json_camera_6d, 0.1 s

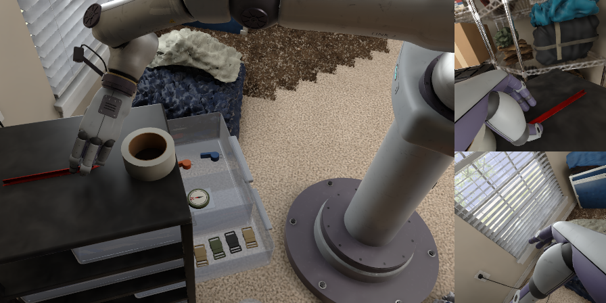R 51 -452 1007, -84 55 -1, -38 -56 73, 106, tips 16 -12 136, 28 115 137, 5 116 138, -18 116 134. L -284 16 735, -46 72 52, -7 -61 79, 33, tips 17 -27 137, 25 -77 138, 6 -76 138, -11 -30 88. Camera 1244, 5 -66 -75
{"right": {"position": [0.051, -0.452, 1.007], "rotation": [-0.400, -0.616, -0.679, -0.377, -0.565, 0.734], "gripper": 0.106, "thumb": [0.016, -0.012, 0.136], "index": [0.028, 0.115, 0.137], "middle": [0.005, 0.116, 0.138], "ring": [-0.018, 0.116, 0.134]}, "left": {"position": [-0.284, 0.016, 0.735], "rotation": [-0.885, -0.324, -0.334, -0.072, -0.613, 0.787], "gripper": 0.033, "thumb": [0.017, -0.027, 0.137], "index": [0.025, -0.077, 0.138], "middle": [0.006, -0.076, 0.138], "ring": [-0.011, -0.030, 0.088]}}

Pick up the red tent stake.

{"right": {"position": [0.051, -0.451, 1.007], "rotation": [-0.400, -0.616, -0.679, -0.377, -0.565, 0.734], "gripper": 0.106, "thumb": [0.016, -0.012, 0.136], "index": [0.028, 0.115, 0.137], "middle": [0.006, 0.116, 0.138], "ring": [-0.018, 0.116, 0.134]}, "left": {"position": [-0.285, 0.019, 0.741], "rotation": [-0.885, -0.325, -0.334, -0.072, -0.613, 0.787], "gripper": 0.034, "thumb": [0.017, -0.027, 0.137], "index": [0.025, -0.076, 0.138], "middle": [0.005, -0.076, 0.137], "ring": [-0.011, -0.030, 0.088]}}
